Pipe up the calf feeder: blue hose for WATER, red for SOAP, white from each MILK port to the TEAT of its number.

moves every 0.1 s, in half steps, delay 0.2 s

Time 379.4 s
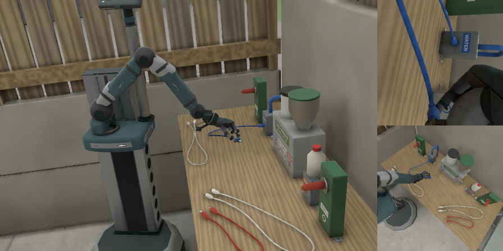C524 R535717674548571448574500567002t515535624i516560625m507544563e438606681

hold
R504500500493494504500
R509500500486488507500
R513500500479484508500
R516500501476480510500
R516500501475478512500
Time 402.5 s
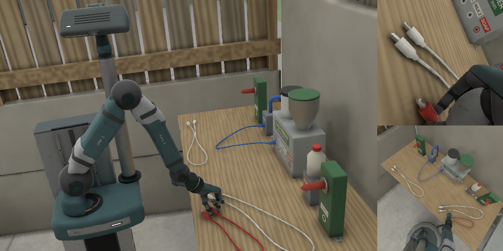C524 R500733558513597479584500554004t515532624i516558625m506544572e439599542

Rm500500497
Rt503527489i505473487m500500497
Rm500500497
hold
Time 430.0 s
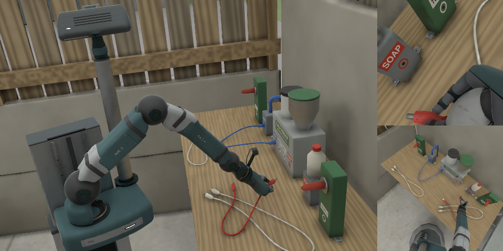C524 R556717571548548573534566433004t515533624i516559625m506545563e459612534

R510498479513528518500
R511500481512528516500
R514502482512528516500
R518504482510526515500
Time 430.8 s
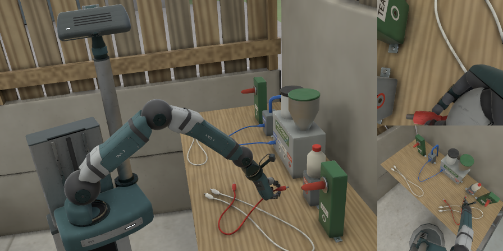C524 R566719563563550559492580441004t515533624i516559625m506545563e463617533

R524512499
hold
hold
hold
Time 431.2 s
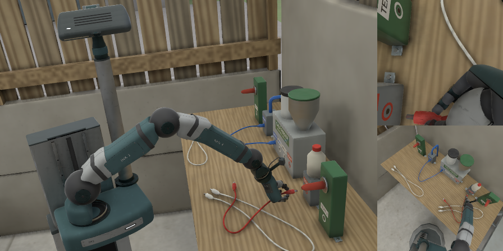C524 R570722563563550559491580441004t515533624i516559625m506545563e467623533

R513506503504508498500t503514496i503486495
R525510506507512496500i503485494
R532508506505510497500t503515495
R531502505i502484494
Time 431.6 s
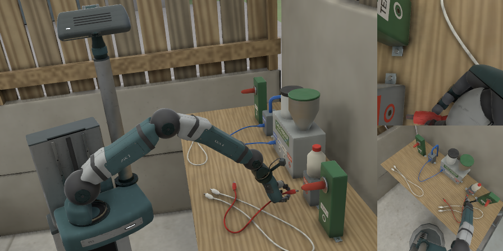C524 R573723563567548557489582444004t516533624i517559625m506545563e468625534

R519500502
Ri502485494
hold
hold
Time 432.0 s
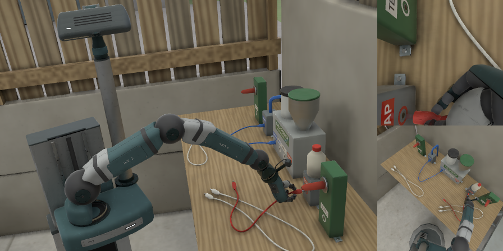C524 R578723564568547557488583445003t516533624i517559625m506545563e470629534

R504500498
R506500499
R506500499
R506498499
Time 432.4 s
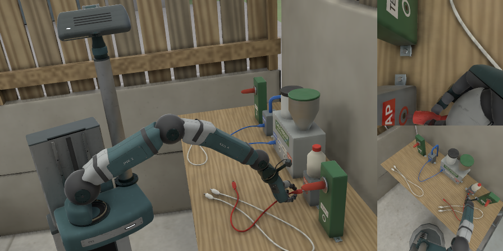C524 R578723564568547556489583445003t516533624i517559625m506545563e470630534

R509498500
R509500500
R504500500
Rt504518494i502481493
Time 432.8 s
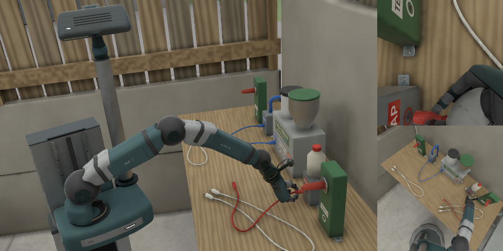C524 R580723564568547556488583445003t515533624i517559625m506545563e471631534

Rt505522492i503478491
Rt505525490i504475489
Rt506530487i506471485
R504498500t506532485i507468483
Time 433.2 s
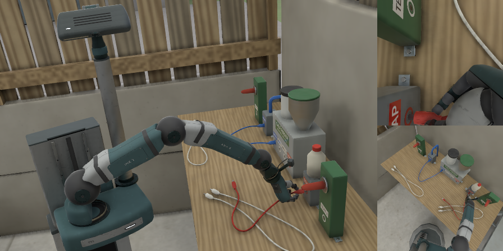C524 R580723564568547556488583445002t516534624i516558625m506545563e471631534

R507498501
R508498503
R510498502500500500500
R512496501
R513496503
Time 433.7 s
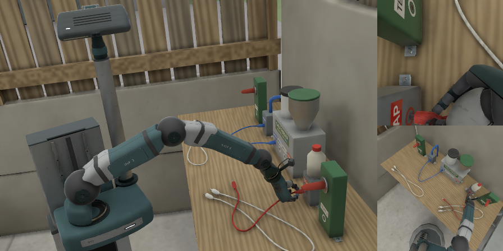C524 R580723564568548556488582445002t515535624i516558625m506545563e471632534

R510498502
hold
hold
hold
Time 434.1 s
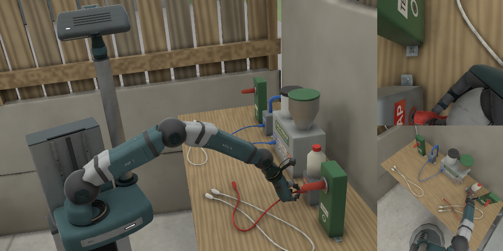C524 R581723564567548556488582445002t515535624i516559625m506545563e472633534

Rt507537480i508463477
R510498502t507539479i509461476
R513498503i509461475
R515496504
R520494504
R522494505
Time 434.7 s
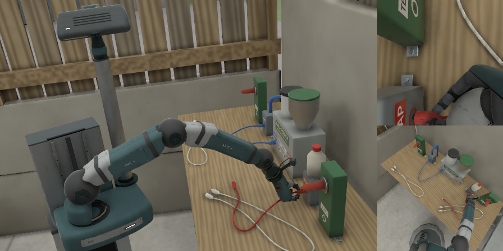C524 R582723564567548556488582445002t515535624i516559625m506545563e472634534

R524492504t506539478
R527492505
hold
hold
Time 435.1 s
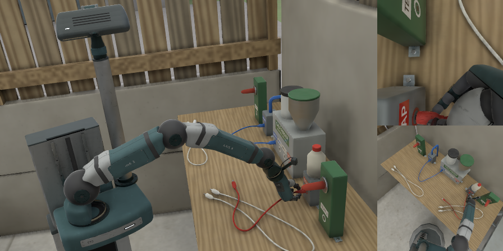C524 R583722564567548556487582444000t510537623i516560625m506545563e473635534

hold
hold
hold
R507498505
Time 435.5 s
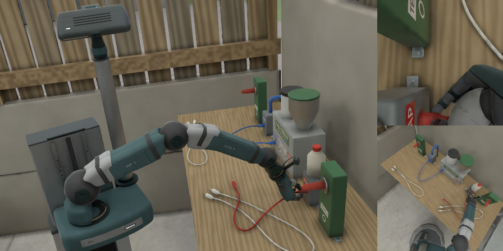C524 R584722564567548556487582445000t509538622i516560625m506545563e473636534

R503500505
R500502504
R497504504
R496506504
R496506504
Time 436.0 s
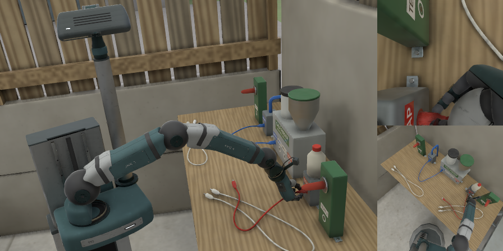C524 R584722564568547556488582445000t510537623i516559625m506545563e472635534

hold
hold
R500500500500500500500
hold
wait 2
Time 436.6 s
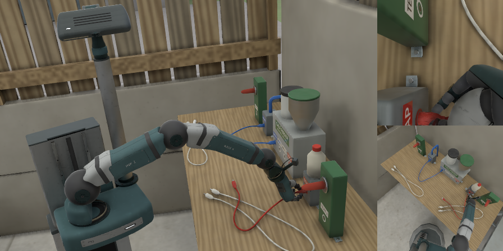C524 R584723564568547556488583445000t510537623i516559625m506545563e472635534

R500500500
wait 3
Rt507528487i505471486
Rt502509497i501491497
Rt500499500i500501500
Rt500497500i500503500
Rt501494500i500505500m500500501
Rt503492501i499508500m500499505
Rt505493501m500499504
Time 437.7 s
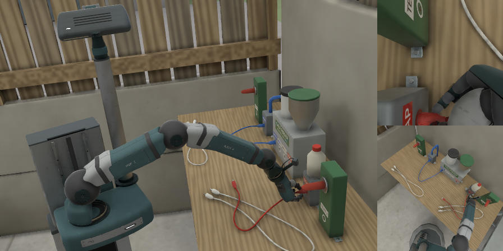C524 R584723564568547556488583445005t509533623i516562625m506545563e472635534

Rt504496501i499502500m500499507
R497498499m500498504
R487496495m500498504
R475492490t501501500m500500502
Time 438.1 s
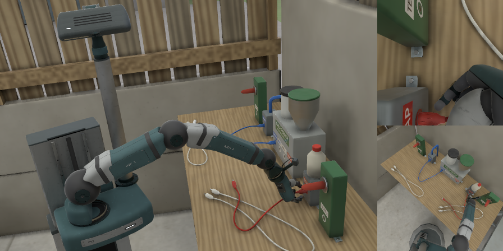C524 R584723564568547556488583445014t514526624i515568625m507543569e472635534

R466486481m500500502
R463480476500502500500m500501502
R461478475
R464480477501502502500
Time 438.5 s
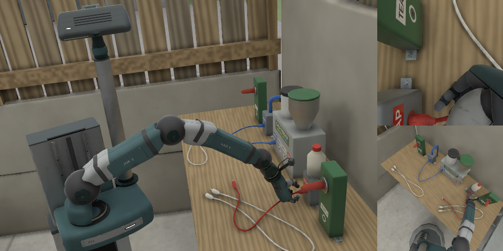C524 R578720561568547556488583445013t515527624i515567625m507542572e469626532

R478488486m500501501
hold
R500500500500500500500
hold
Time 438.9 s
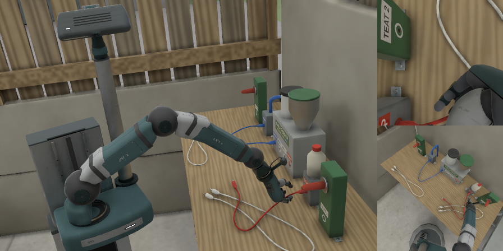C524 R572717557569547555487583445013t515527624i515567625m507543573e466620531

R497492499
R487468500
R472446503497496499500
R460448513495484494500
